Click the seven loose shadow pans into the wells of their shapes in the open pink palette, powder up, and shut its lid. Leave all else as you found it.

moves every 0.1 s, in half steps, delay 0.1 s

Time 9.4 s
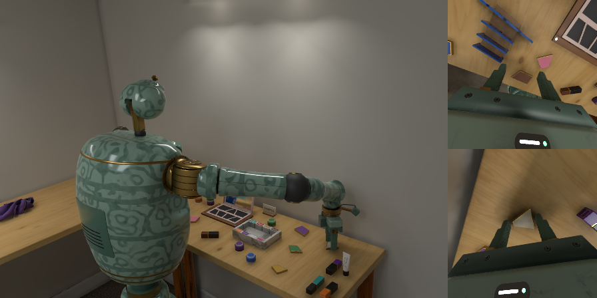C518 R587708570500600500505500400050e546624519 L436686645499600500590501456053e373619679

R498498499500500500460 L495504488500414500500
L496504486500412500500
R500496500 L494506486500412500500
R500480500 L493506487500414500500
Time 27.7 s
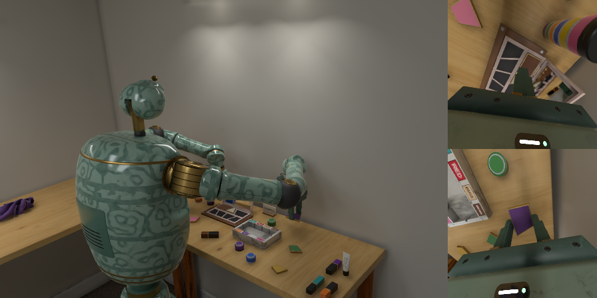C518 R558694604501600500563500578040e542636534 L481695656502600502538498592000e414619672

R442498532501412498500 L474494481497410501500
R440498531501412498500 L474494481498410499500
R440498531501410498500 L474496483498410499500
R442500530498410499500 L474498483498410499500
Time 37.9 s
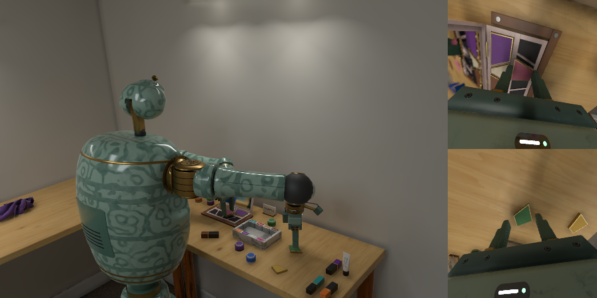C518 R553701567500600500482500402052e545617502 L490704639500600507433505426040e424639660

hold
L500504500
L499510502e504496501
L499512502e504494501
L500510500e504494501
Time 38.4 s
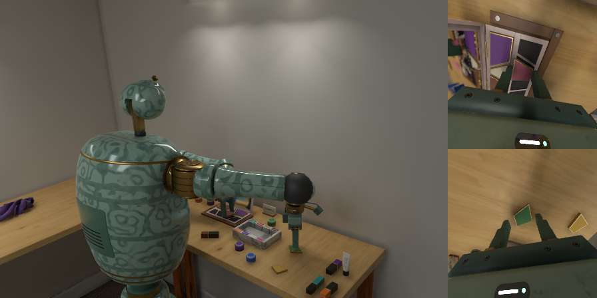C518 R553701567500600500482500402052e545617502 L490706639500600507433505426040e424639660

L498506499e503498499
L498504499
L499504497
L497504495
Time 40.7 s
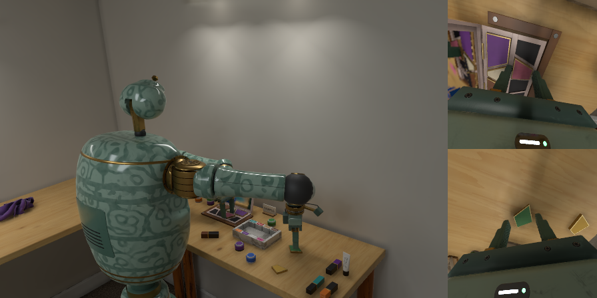C518 R553704567500600500483500402052e545618503 L490706639501600502433503426044e423639661

R498526499 L499494502497500503460
R501516498 L499500502497500503460
R500508500500498500460 L498502499499500502471
R498502499500498500460 L498506499500500500500
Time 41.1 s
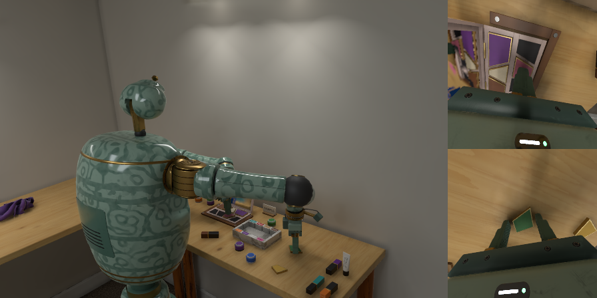C518 R553708567500600500483500402052e545620504 L490705639500600500433500426000e423638661

R498500499500500500460 L498512499
R498498499500500500490 L500522500
R500498500500500500490 L500526500
R500500500500500500490 L498528499
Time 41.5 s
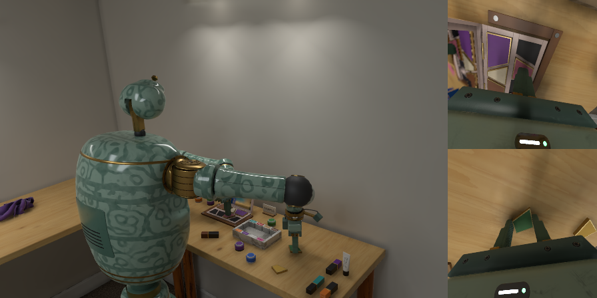C518 R553708567500600500483500401040e545620505 L490707639500600500433500426000e423639661

hold
hold
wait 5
R503500503
hold
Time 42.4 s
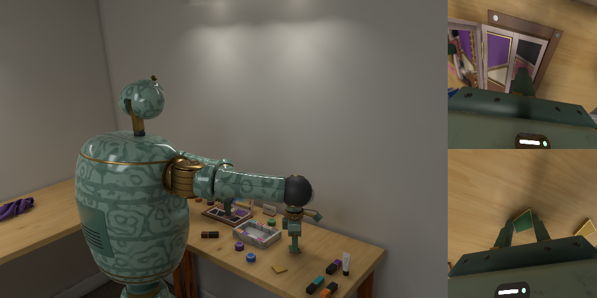C518 R553708567500600500483500401040e545620505 L490707639500600501433500426000e423640661

R503502503
hold
hold
R502478501 L499504497
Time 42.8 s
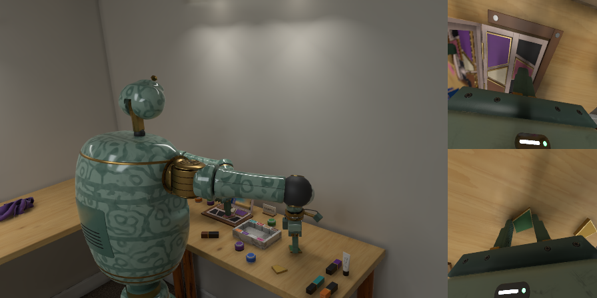C518 R553708567500600500483500401040e545620505 L490707639500600501433500426000e423640661

R498452506500504500500 L498476499
R480432523500520500500 L496432499
R458428541500540500500 L491394501
R447450557501562498500 L479378506
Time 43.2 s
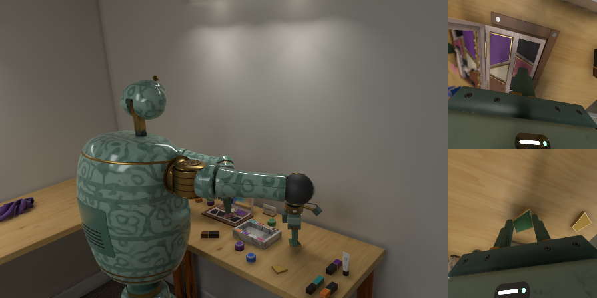C518 R552700569500600500477500403040e545617504 L490701639500600500433500426000e423636663

R445478562503580499500 L465382510
R445496562503588499500e505512556 L435404520
R443500562503590499500e504512562 L408432528
R441500561503590499500 L385466533
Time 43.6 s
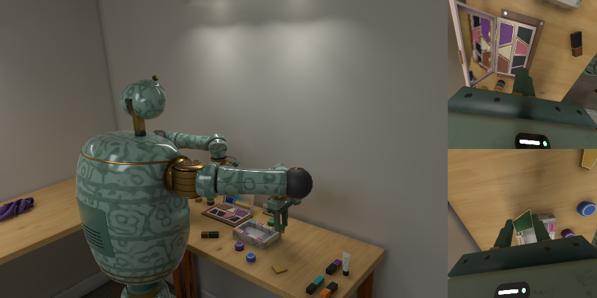C518 R541693582501600500430501428040e546617514 L482677641500600501433501426000e416622670

R443500562503590499500 L375490536499498502540
R444500560503590499500 L373498538499498502540
R444500558504588499500 L374500536499500502540
R444500560504590499500 L372500535499500502522
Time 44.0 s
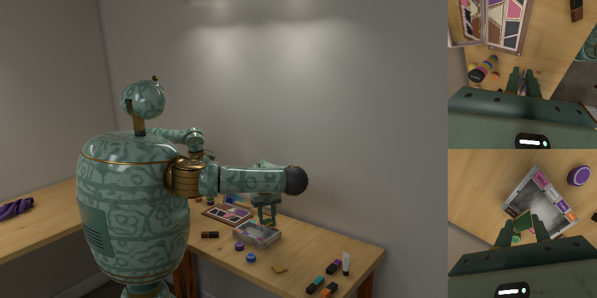C518 R529693595503600500401503487040e546622528 L458672649501600501433501426031e392620679

R444500560504590499500 L372502535
R443498562503590499500 L371502537
R444500560503590499500 L371500537
R444500560504590499500 L373500538
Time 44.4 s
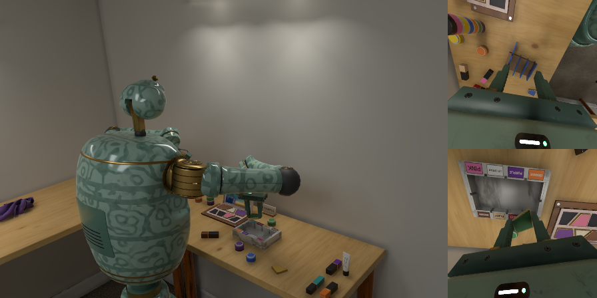C518 R517693608504600500414503550040e542628542 L431673657501600500433501426053e361618678

R444500558504588499500 L374500536
R444500558504588499500 L374504536
R444500560505590497500 L376514535
R445498560505590497500e455506563 L394546530499498502500
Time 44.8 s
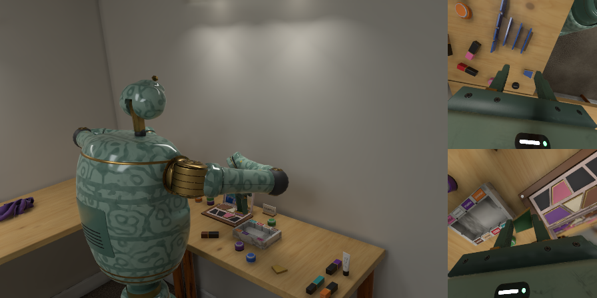C518 R505693621504600500463502593040e534634556 L404673665501600500433500426053e332614664

R445498560506588500500e457488564 L417580524
R445500560506588500500e453488563 L447602515
R445504560506588500500e445492560 L472604508
R443520562506578500500e435504559 L489586501
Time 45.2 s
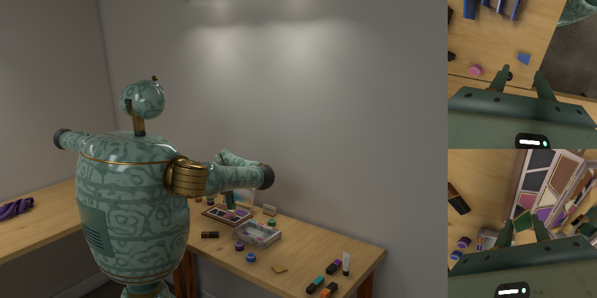C518 R492693636506600500535498594040e520633574 L386691670500600499434499425053e321612653

R444534560504562499500e428510555 L498558499
R463544539503536499500e445520535 L501530498
R484544516503514499500e472522510
R497530501
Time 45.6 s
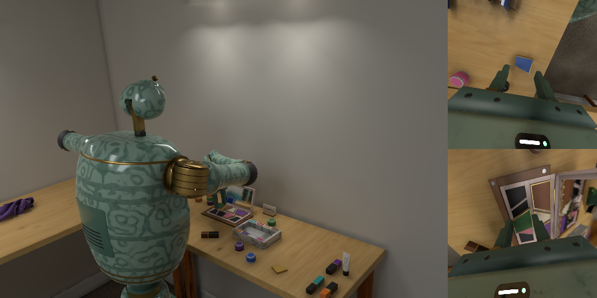C518 R483700646507600500567495575040e510635582 L385702670500600500434499425053e323613655

R501510498
hold
hold
hold
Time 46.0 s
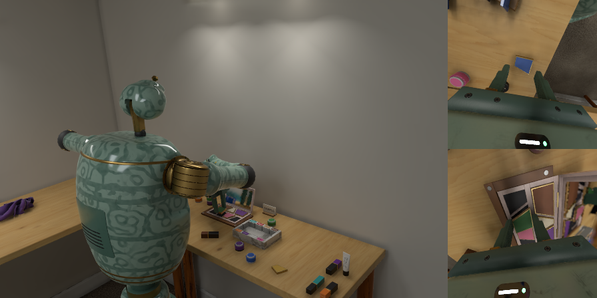C518 R483704647507600501567495574040e509638582 L385702670500600500434500425053e323613655

hold
hold
R499498497
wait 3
R501504498
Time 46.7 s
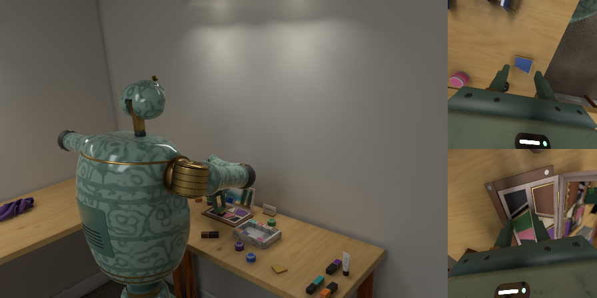C518 R483703646507600501567495574040e509638582 L385702670500600500434500425053e323613655

R501510498
R501512498501500498500
R501510498
R501508498
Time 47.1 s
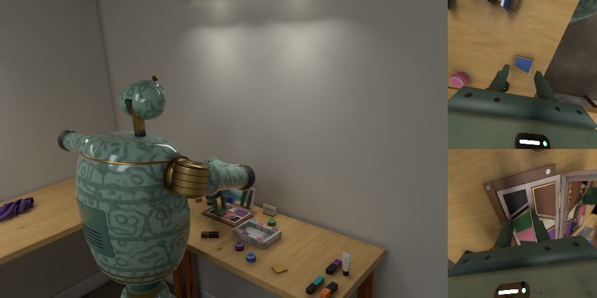C518 R483705646508600501567494574040e509638581 L385702670500600500434500425053e323613655

R499504497
R496502499
R494502498
R494502498499500502500
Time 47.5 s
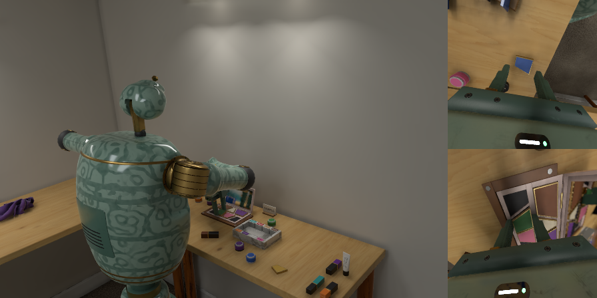C518 R482706646508600501567494574040e508639581 L385702670500600500434500425053e323613655

R497500497501500504500
R499500497500500508500
R501500498501500509500
hold
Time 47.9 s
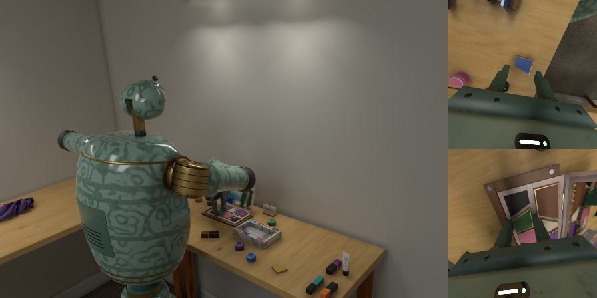C518 R482707646504600501568497574040e509640581 L385702670500600500434500425053e323613655

hold
hold
R500498500500500500510
R500498500500500500504
hold
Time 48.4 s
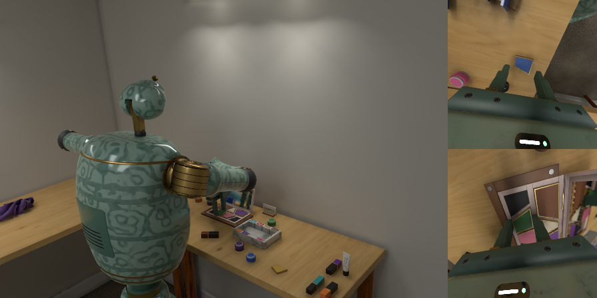C518 R482707646502600502568497574049e509640580 L385702670500600500434500425053e323613655

hold
R501498498
R501496498
R500494500 L500506500
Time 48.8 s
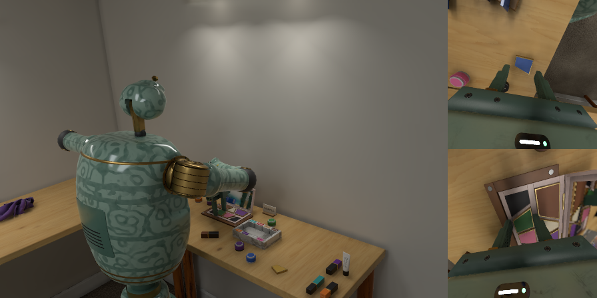C518 R482707646503600502568497574044e510640580 L385702670500600500434500425053e323613655

R500488500 L501518498
R500486500497498501500 L501528498
R503492499497500503500 L501530498
R503498499497500503460 L501522498
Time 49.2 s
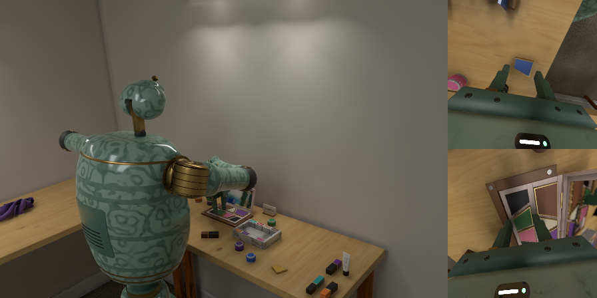C518 R482704646502600501567498574044e510639580 L385706670500600500434500425053e325615657

R503500499497500501460 L501512498
R501502498500500500460 L500504500500500500460
R499508497500500500486 L500500500500500500460
R499516497 L500498500501500498460
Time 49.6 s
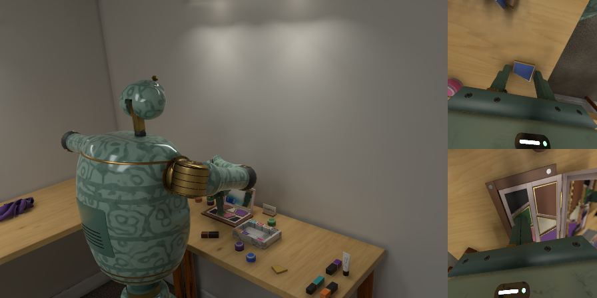C518 R483705646501600500567499574000e510639580 L385709670500600500434499425040e325616658

R500526500
R500526500 L500498500500500500500
L500500500
hold
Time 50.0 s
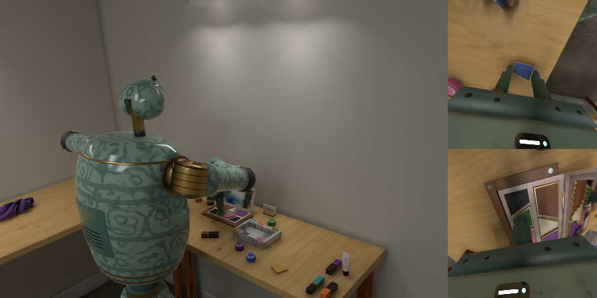C518 R483706646501600500567499574000e509640580 L385708669500600500434500425040e325615658

hold
hold
hold
hold
L503500505
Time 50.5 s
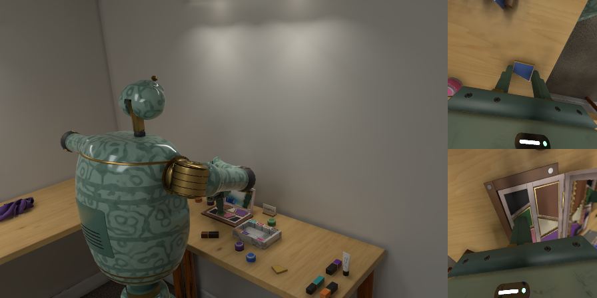C518 R483706646501600500567499574000e509640580 L385708669500600500434500425040e325615658

hold
L503500503
hold
hold
R500504500 L501478503
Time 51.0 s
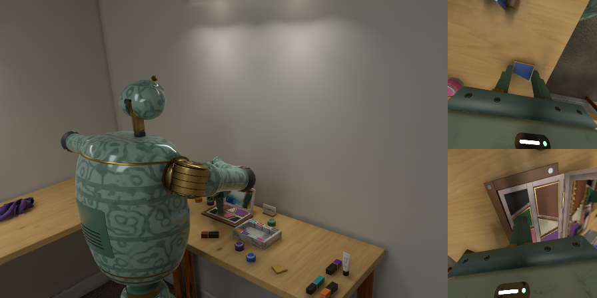C518 R483706646501600500567499574000e509640580 L385708670500600500434500425040e325616658

R501482496 L501454503
R507448483 L503422499
R516424463500496500500 L506398494
R534438433500486500500 L519384491502500501500
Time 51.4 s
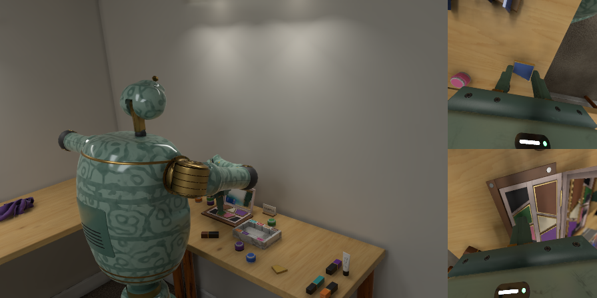C518 R484699644501600500567499574000e515635578 L386696670500600500434500425040e321612653

R548466408500476500500 L535388488
R554488395499470502500 L565410479
R556496390499466502540 L592438468
R556500390498464499540 L610470463502502501500e599524585
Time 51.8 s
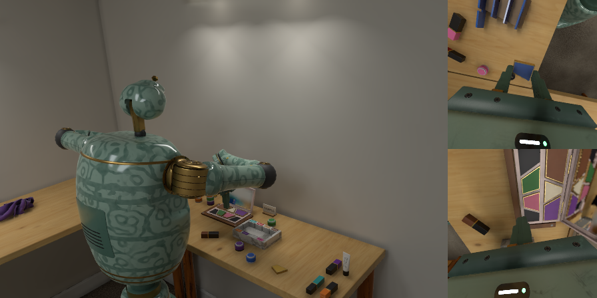C518 R493693624501600501553499585000e532632560 L396675667500600501434501425040e327613660

R556500390498462499540 L619490460e622522586
R556500390498462499525 L621498460e636520576
R556502388497462501500 L619500460e638518560
R556500390497464501500 L620500458503500499500
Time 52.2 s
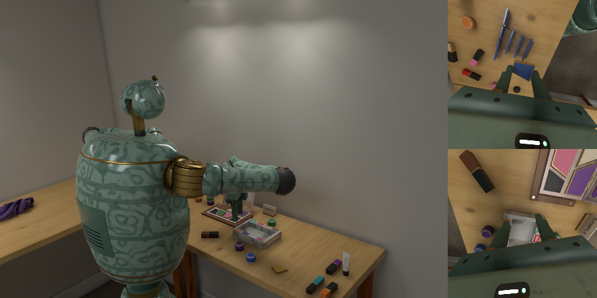C518 R505693601501600501528499596052e543628537 L421673659499600502433501426040e355617676

R554500387498464499500 L620500458
R555500385500462500500 L620500458
R556500390500462500500 L619500460
R556500390498464499500 L619500460503502499500
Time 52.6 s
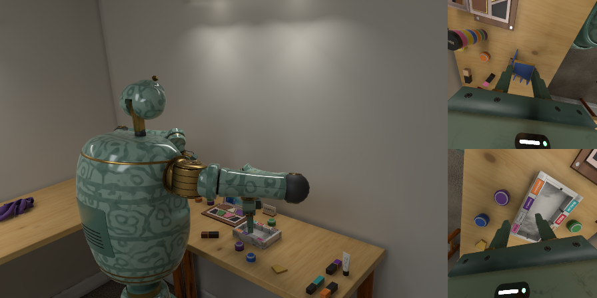C518 R515693580500600501505499600052e546624517 L443673651499600503433502425040e378619680

R554500389498464499500 L619500460
R554500387498464499500 L621498460
R553502391498466499500 L619500462503500499500
R548514400500472500500 L618510464
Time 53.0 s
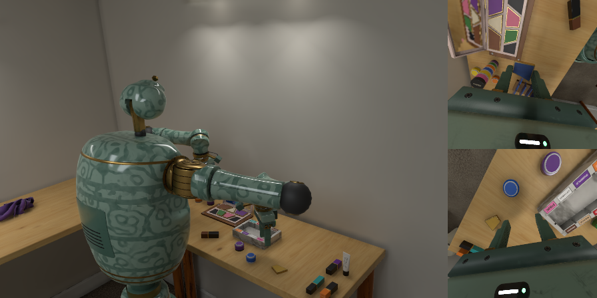C518 R526693557500600500478500598052e540618489 L469673642499600505433502426040e407620675

R542528413500482500500 L612526464
R526536445498490499500 L589562471501502496500
R510536476 L562594482
R501524496 L536610492501500498500
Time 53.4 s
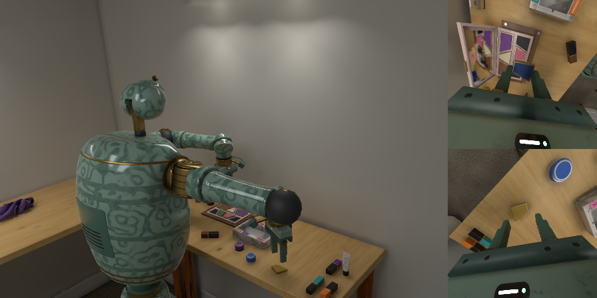C518 R535699539500600500463500593052e531616473 L493682634499600506432504426040e430626660

L518608497501500498500
L506588500
L499560502
L497532503
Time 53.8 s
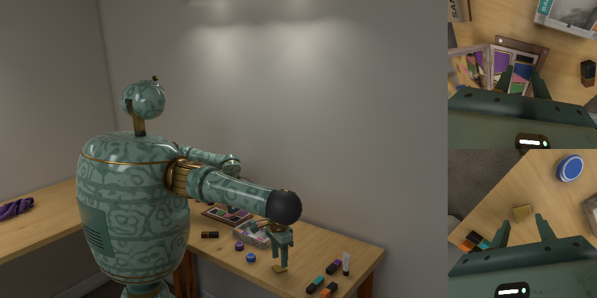C518 R535701539500600500463500593052e532616473 L497702633499600507432504426040e431637655

hold
hold
hold
hold
hold
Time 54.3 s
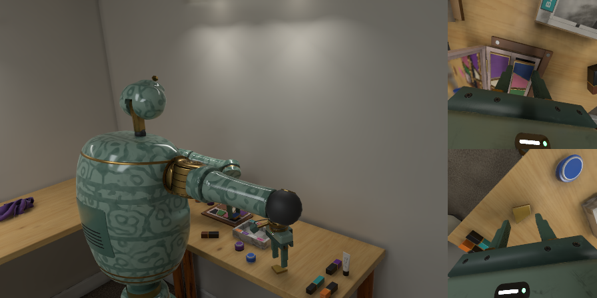C518 R535701539500600500463500593052e532616473 L497704633500600507432505426040e431638655

hold
L498500499
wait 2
L498498499
hold
L499500502
L499506504502498501500
R499500502 L499510504
L499510502
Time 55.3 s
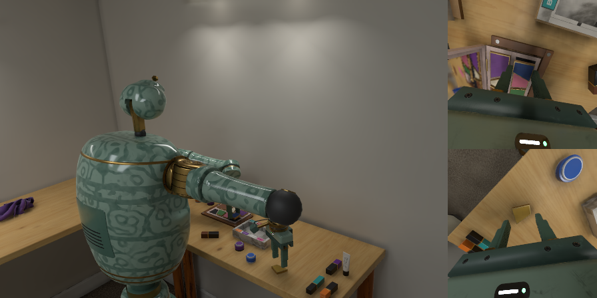C518 R535701539500600500463500593052e532616473 L497705634499600507433505426040e431638655

L500508500
hold
L499502496
L500502494
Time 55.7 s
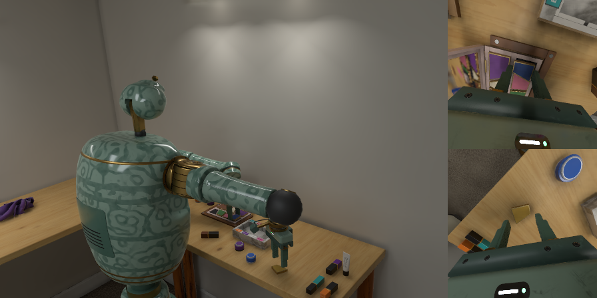C518 R535701539500600500463500593052e532616474 L497707634499600508433505426040e431639655

L500502494
L500502494496500499500
L499502496493500496500
L499502502493500496500
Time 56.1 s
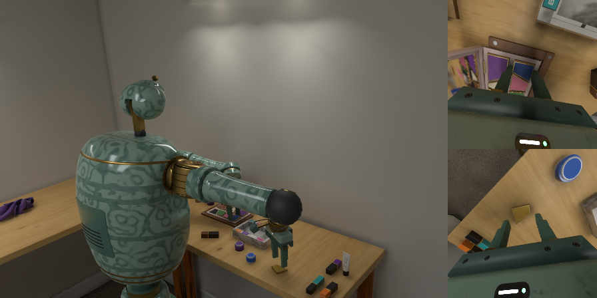C518 R535702539500600500463500593052e532616474 L497707633500600506433504426040e430640655

R498498499 L499500502495500496500
hold
L499498502500500500500
hold
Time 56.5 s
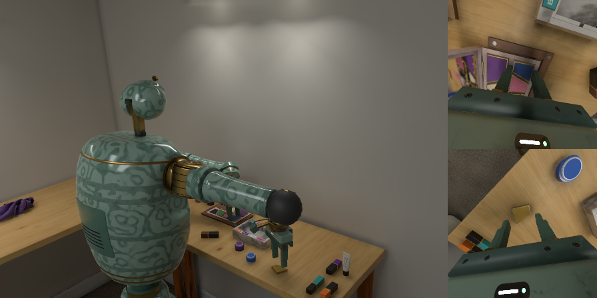C518 R534701539500600500463500593052e532616474 L497707633502600503433503426040e429641655

hold
L499500502500500500510
L498498499500500500505
hold
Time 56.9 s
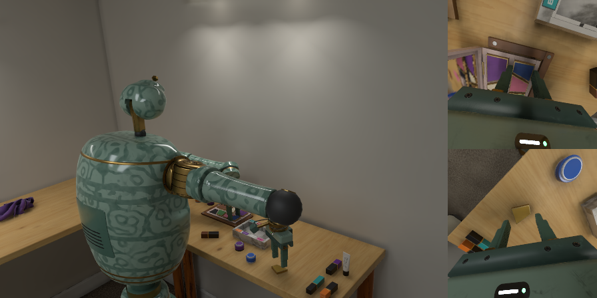C518 R534701539500600500463500593052e532616474 L497707633502600502433503426047e429640655

hold
hold
L500498500
R498506499 L500494500
R498520499500498500500 L498486499
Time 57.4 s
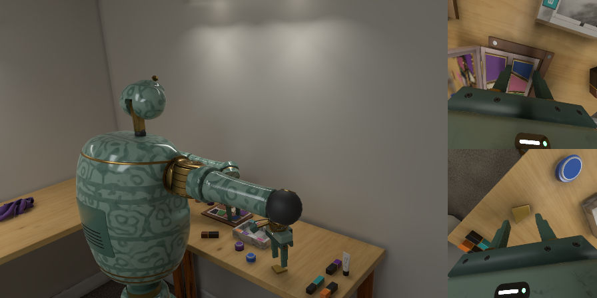C518 R534701539500600500463500593052e532616474 L497707633502600503433503426045e429640656

R498528499500496500500 L498486499497500501500
R498530499 L502492501497500503500
R498522499 L502498501497500503460
R501512498 L500500500497500501460
